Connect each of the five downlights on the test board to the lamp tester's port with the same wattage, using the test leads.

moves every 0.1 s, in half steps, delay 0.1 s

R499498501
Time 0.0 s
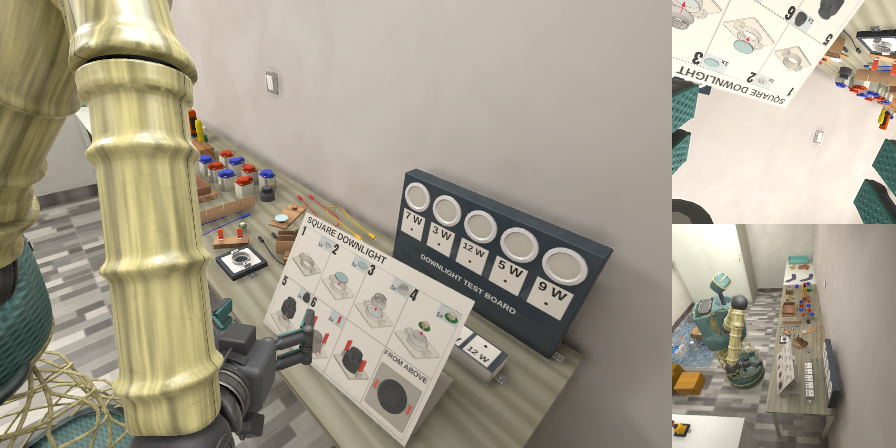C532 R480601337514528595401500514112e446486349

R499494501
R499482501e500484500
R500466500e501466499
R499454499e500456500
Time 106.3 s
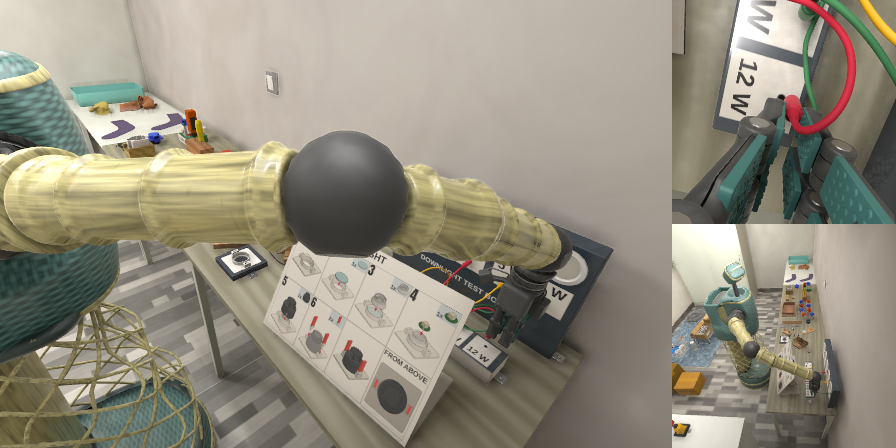C532 R597647374498600503577499564011e504537318

R496502498499500499500
R494508497497498497500
R495510494497498497500e500506494
R495510494496498498500
R496512496
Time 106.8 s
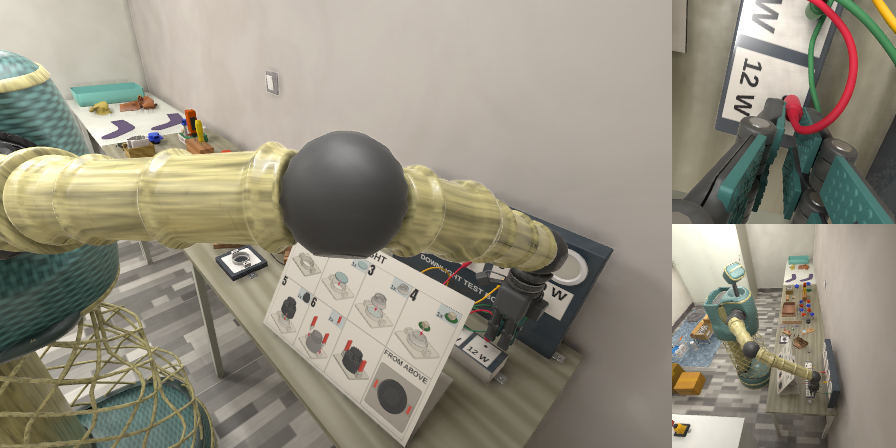C532 R596649372500600501576500565011e504538317

R499510501499500499500
R499510501
R499510501
hold
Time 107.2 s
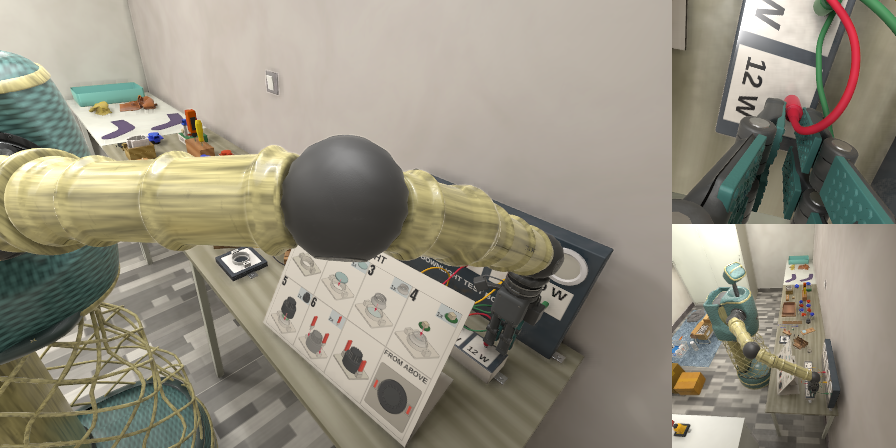C532 R596651372501600500576500565011e505538318

hold
R497506500
hold
hold
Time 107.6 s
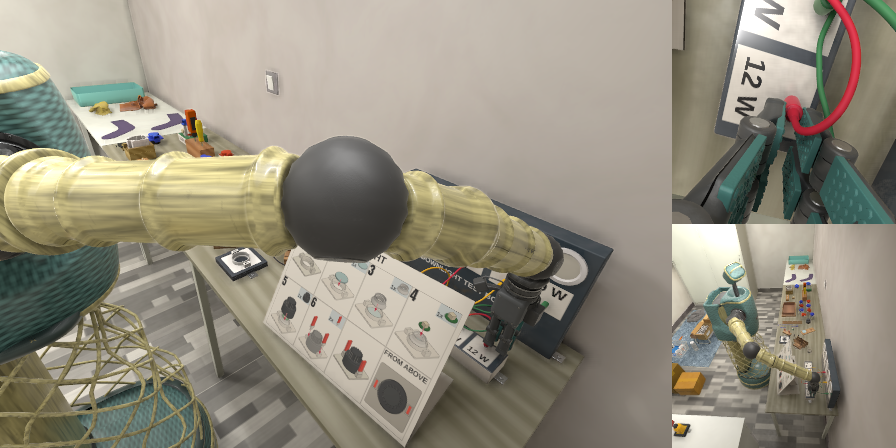C532 R596652372501600500576499565011e505538317

R499510499501500501500
R499516499503500503500
R499520499501500504500
R499524499
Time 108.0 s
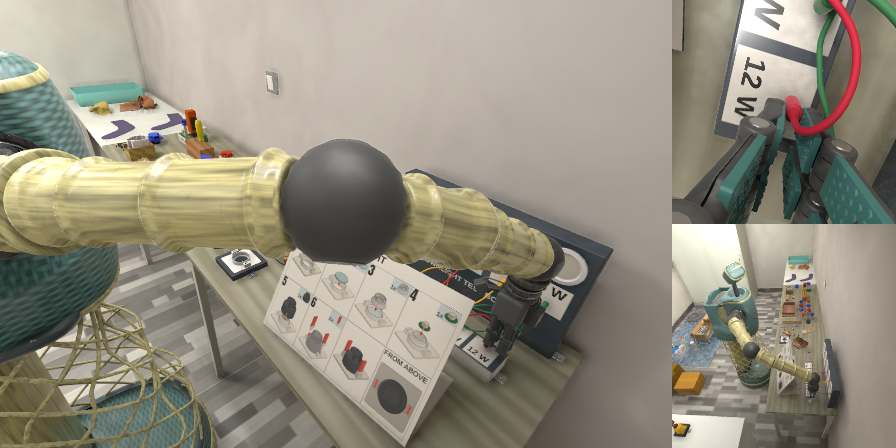C532 R596652372499600502576499565011e505540318

R497528500
R497528500
hold
hold
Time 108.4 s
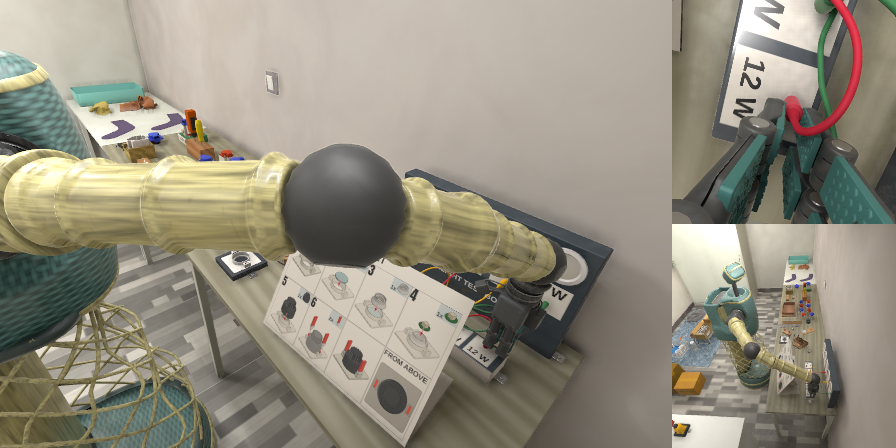C532 R596653372499600502576500565011e505541318

R497514497
R497500497
R497498497
hold
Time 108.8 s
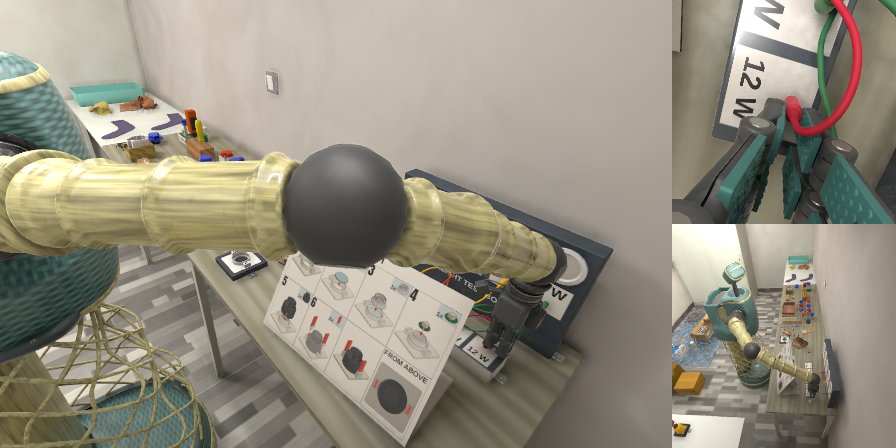C532 R596653372498600502576500565011e505540318

hold
R497498500500500500515
hold
hold
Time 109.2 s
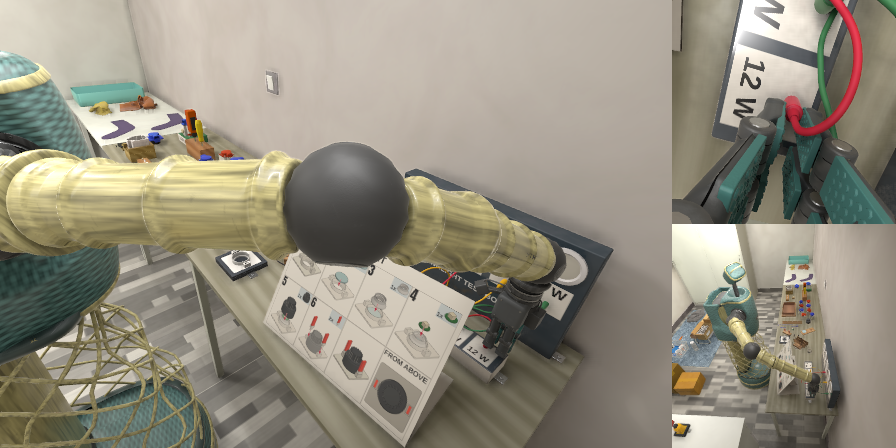C532 R596653372499600502576500565014e505540317

hold
hold
R499498501
hold
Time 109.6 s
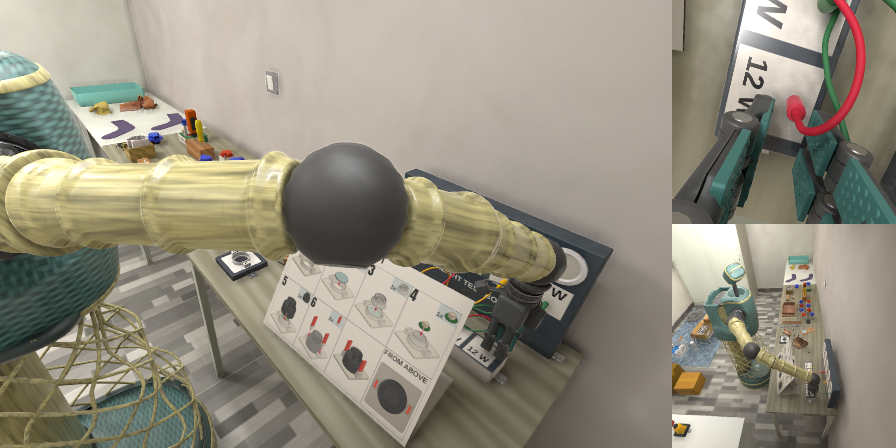C532 R596653372499600502576500565026e505540317

hold
R500488494
R502476485
R492462471e486488464
R481450465
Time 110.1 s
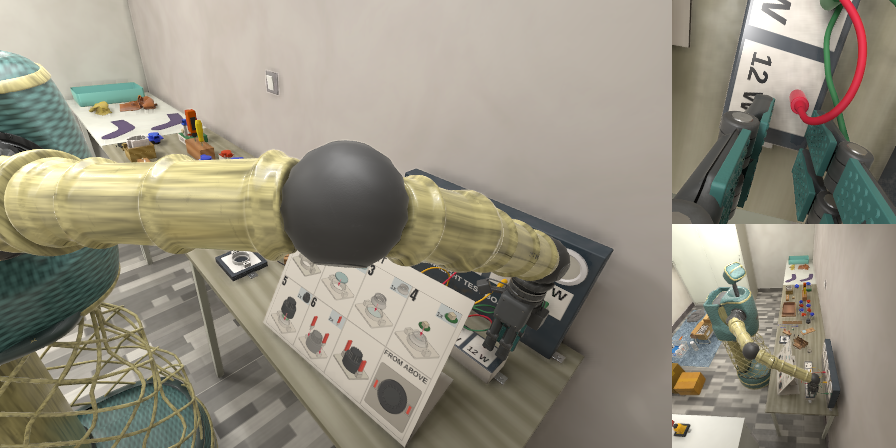C532 R596650369498600502576500565026e503538313

R480428472
R485410490
R490408501497500500500
R493416507e485470487
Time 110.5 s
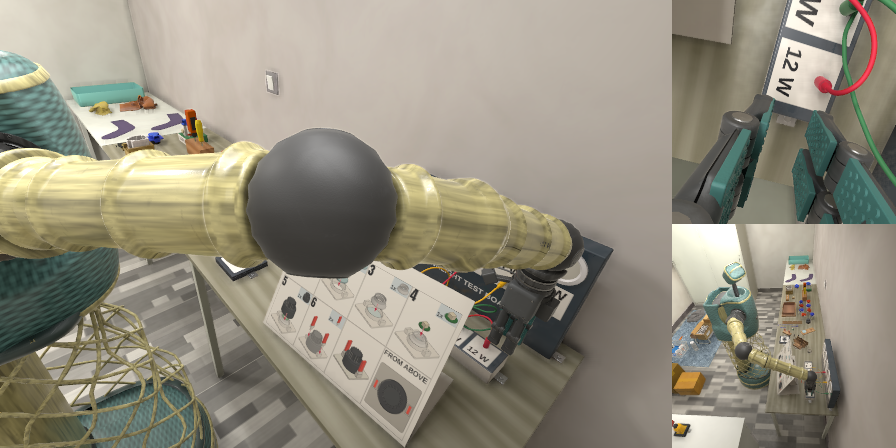C532 R593634364499600502576499565026e498530306

R494438505
R497460503
R499482501
hold
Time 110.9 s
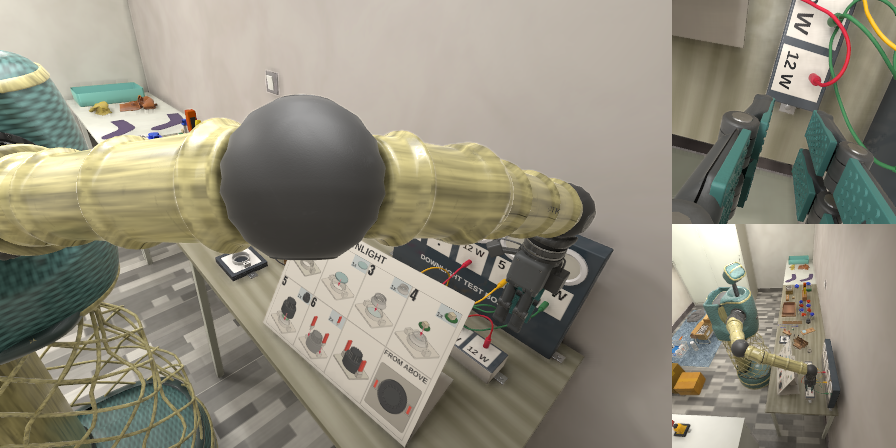C532 R592622365499600501576500565026e496527304

hold
hold
R488496517501500499500
R476496533
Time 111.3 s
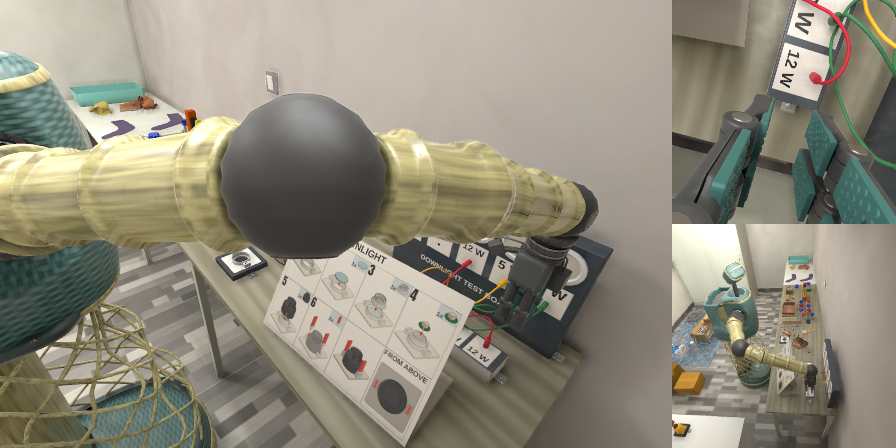C532 R592623365499600501576500565026e496526304

R461496555503500497500
R449496575503502494504e494486500
R437494591504502493500e494486500
R429494599507502493503
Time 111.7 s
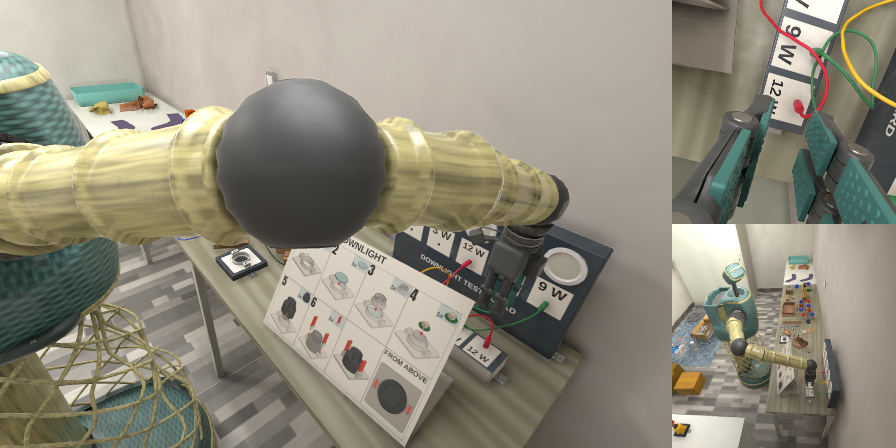C532 R584622378502600504577496564030e495523305

R427496604507502493500
R430496601506504495500e502478526
R432498600507504496503
R430500598509502495505
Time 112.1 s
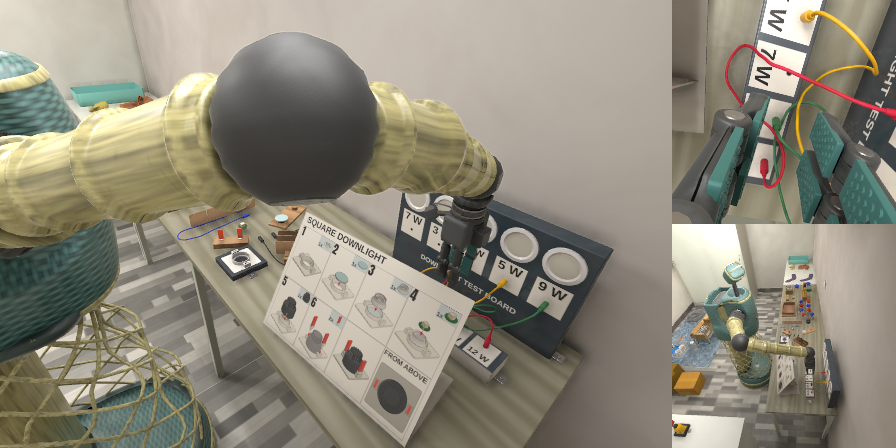C532 R568621401508599508577489562035e495517310

R429498602507502493500e504470545
R427496604507502493503e505472550
R427496604507502493500e504470557
R426496599509502495500e502468564
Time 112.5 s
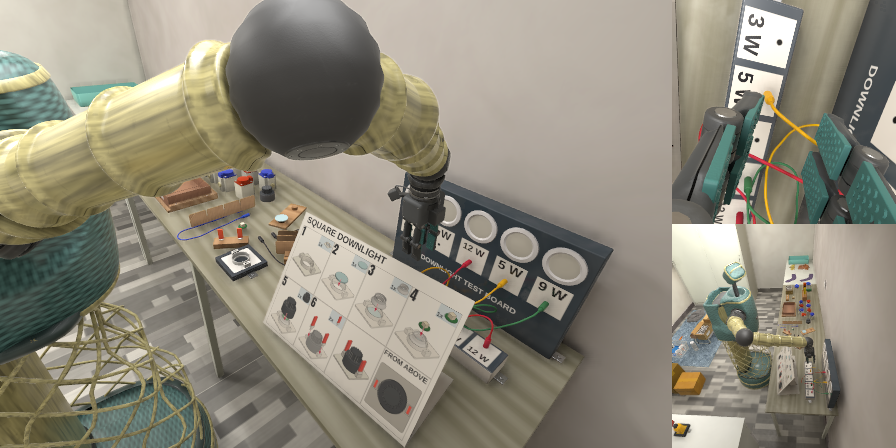C532 R553621424513598513578481560041e496510322

R423500594509502495500e499466564
R416500589507502493504e496464566
R408500586507502493500e493462569
R402500580507502493500e489462568
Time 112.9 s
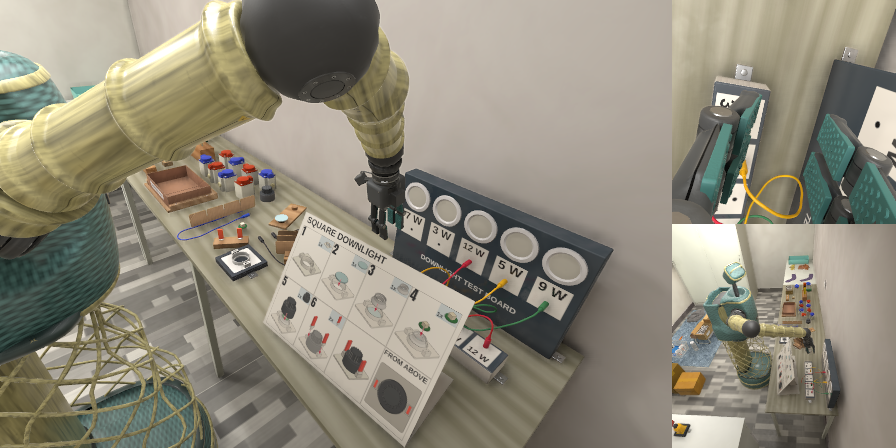C532 R533621446519596519577473557045e495501337

R399502567507502493500e485460566
R393504556507504496500e482460566
R388506550506502497500e479462569
R385512547504502499500e481470573
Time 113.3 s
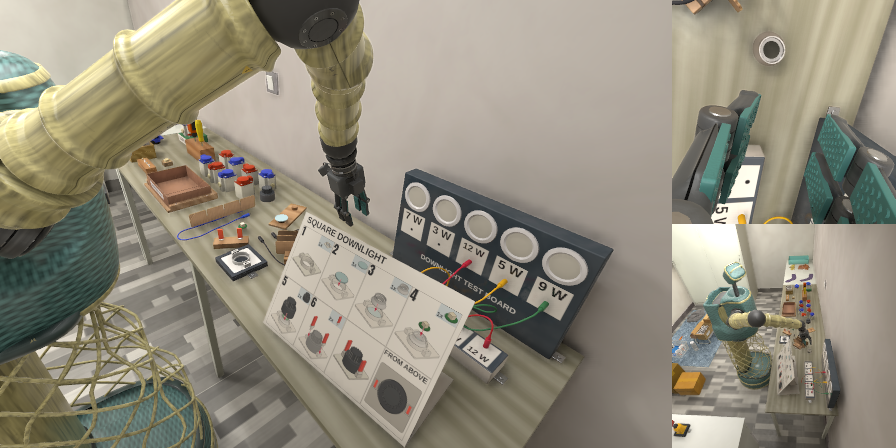C532 R513621458523595523577468554045e491492353

R385514547500502503500e485480577
R387516546496502507500e487488580
R385522544493502512500e489498585
R387526543488502517500e493508586
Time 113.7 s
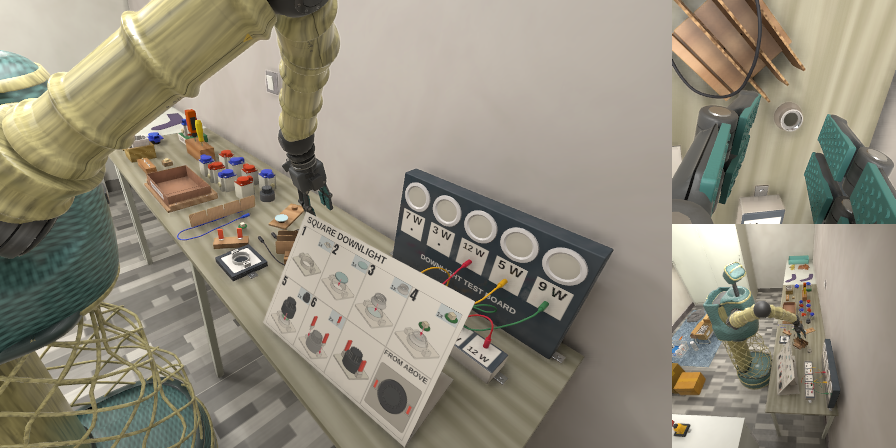C532 R487624469521595522579470554045e487489371

R385528544485502522500e499520586
R390534543484502524500e503534585
R400546539485502522500e507546584
R413558532485500519500e509554582
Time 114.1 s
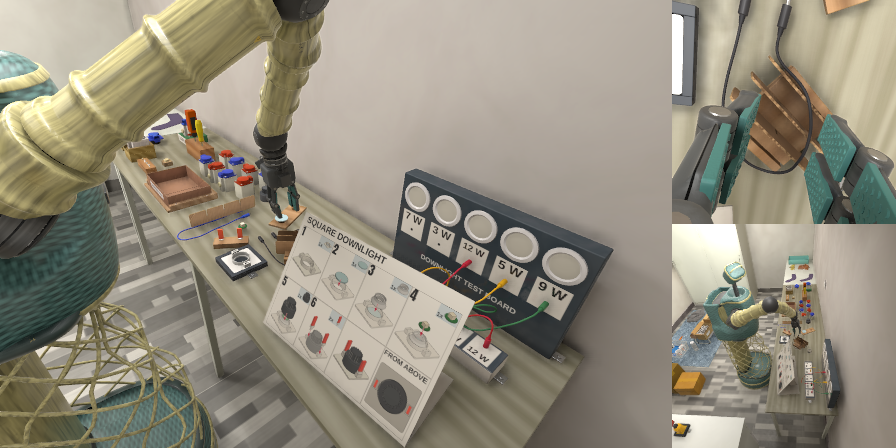C532 R463631478507599511583488554045e487495391

R435570525491500514500e506554574
R457576518494500508500e505554564
R476564509
R490542504
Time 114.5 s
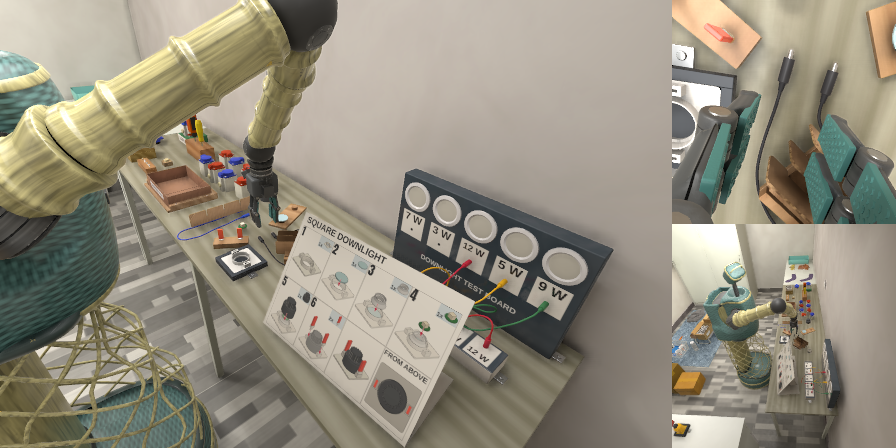C532 R450647483498600503584500555045e487505405

R497520500
hold
R500500500
hold
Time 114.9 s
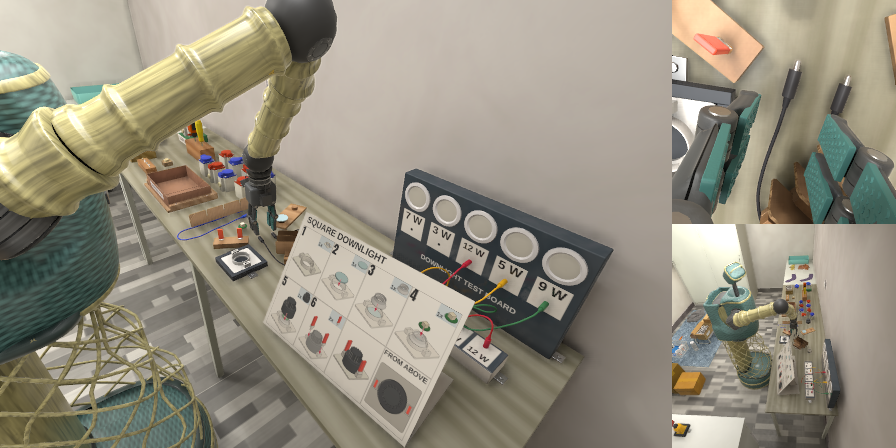C532 R449651483498600503584500555045e487507407

hold
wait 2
R501500499
hold
hold
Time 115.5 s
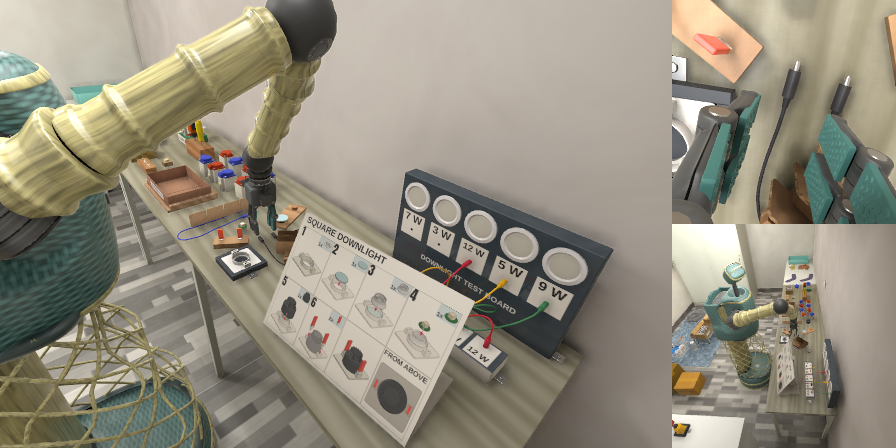C532 R450651483498600503584500555045e487507407

hold
R499518501500500500489
R496538504500500500475e505526520
R494556505500498500500
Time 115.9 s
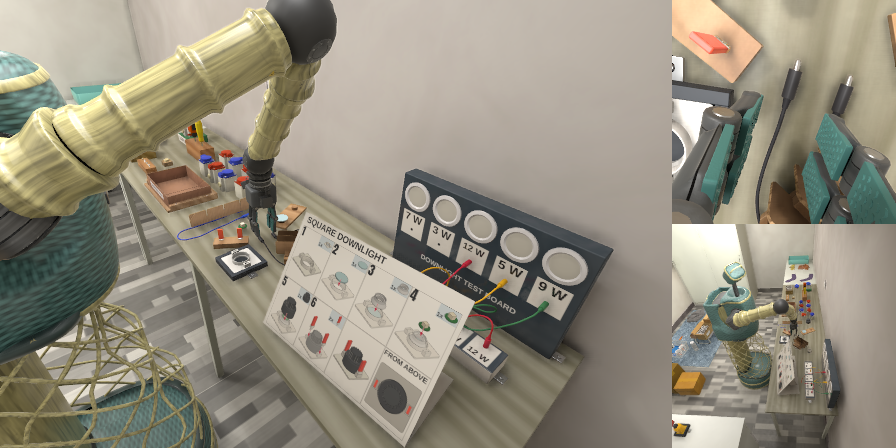C532 R449655483498600503584500555022e488510409

R497562506
R497550503
R499532501
R500518500
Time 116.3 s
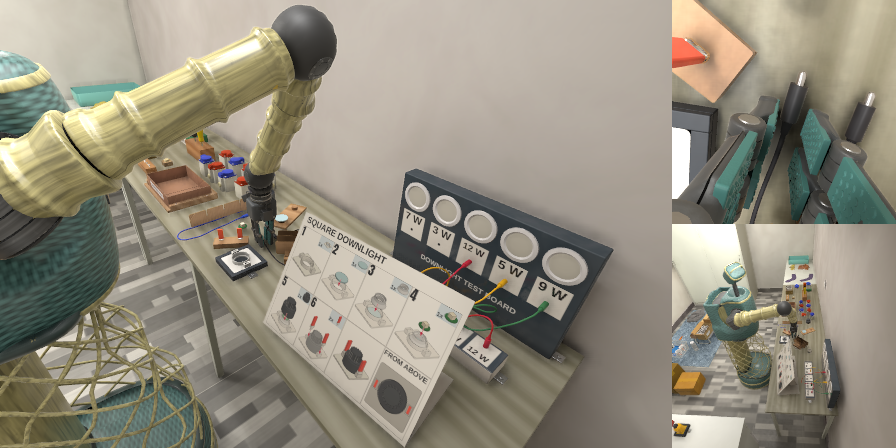C532 R449666484498600503583500556020e487516416

R500510500e507512499
Re507508496
hold
hold
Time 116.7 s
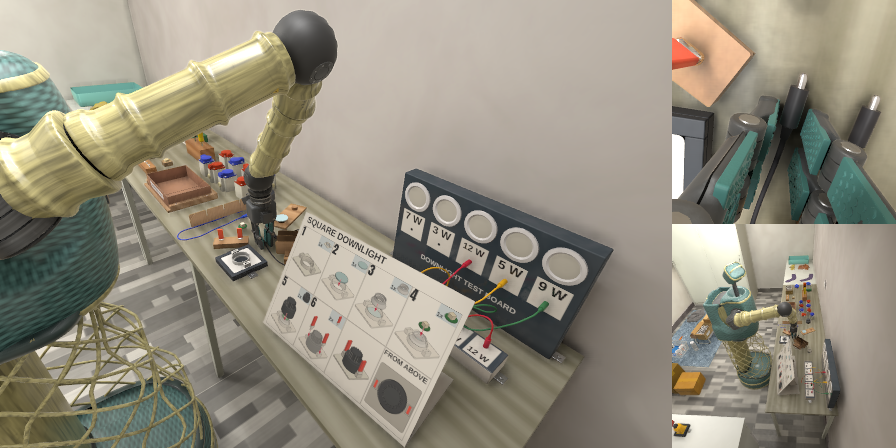C532 R449666484499600503583499556019e488517416

R500502497
R500498497501500501490
R500498497501500501480
hold
hold
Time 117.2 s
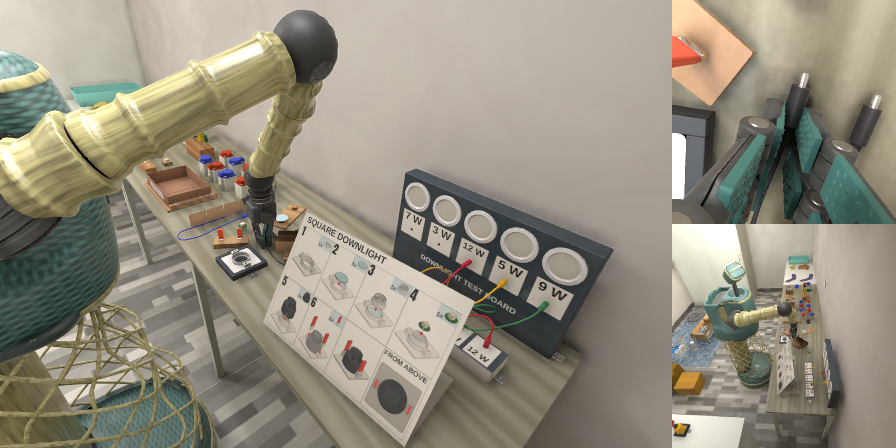C532 R449666484498600504583499556011e488517415

hold
hold
R500484500
R501462499
